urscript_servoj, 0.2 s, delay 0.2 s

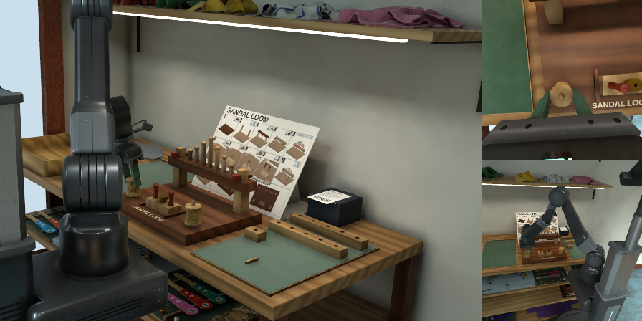R joints -60 44 93 -21 37 77, 412 399 84, 25 0 -97, 0 -100 0, 42. Torso joints 480. Base. Camera -524 -1056 626, 66 70 -26, 73 -68 5
servoj([-1.0547, 0.7751, 1.6194, -0.3705, 0.6484, 1.3425])
rq_move(158)
set_torso([0.480])
set_base([0.000, 0.000, 0.0000])

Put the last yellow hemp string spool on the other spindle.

servoj([-1.0535, 0.7752, 1.6170, -0.3668, 0.6515, 1.3385])
rq_move(121)
